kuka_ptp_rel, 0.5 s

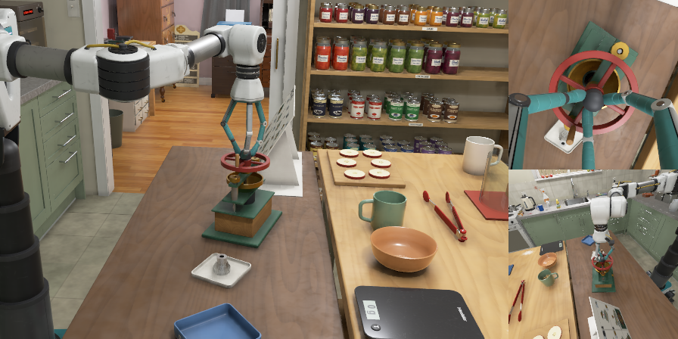R joints 86 21 -82 81 85 -96 82, 658 -59 218, 0 0 -100, 92 -38 0, 21, tips 0 -17 198, 10 14 198, -16 0 198. Torso joints 476. Base. Camera 565 -1395 700, 8 93 -37, 100 -8 3

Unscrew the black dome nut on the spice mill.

PTP_REL {A1 0.27, A2 -0.56, A3 -0.51, A4 0.03, A5 -0.19, A6 0.14, A7 -1.87}
GRIP(7.9)
SET_index({index_x -3.7, index_y 3.7, index_z 0.4})
SET_middle({middle_x -5.7, middle_y -2.3, middle_z 3.2})
SET_base({forward 0.0, left -0.7, turn_left -0.05})
